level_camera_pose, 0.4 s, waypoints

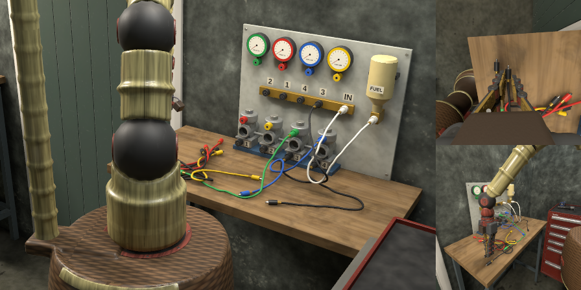R -169 700 1592, -6 100 4, 55 0 83, 13. Base. Camera 746, 1 39 92, 100 -3 0
R458675648494600504555500583013 B500500500

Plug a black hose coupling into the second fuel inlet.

R477642634496600506587500550000
